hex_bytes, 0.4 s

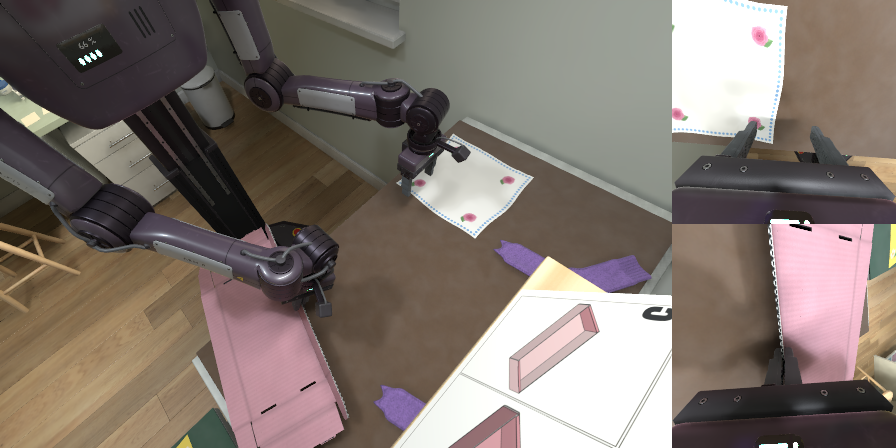R -178 672 219, -36 92 -17, -83 -39 -40, 2. L 118 628 503, -1 100 0, -73 0 -69, 76. Base. Camera 736, -12 84 53, 99 14 0

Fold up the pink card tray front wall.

8D07A87D08066BBB24FFF8008008008008008004E6800800800
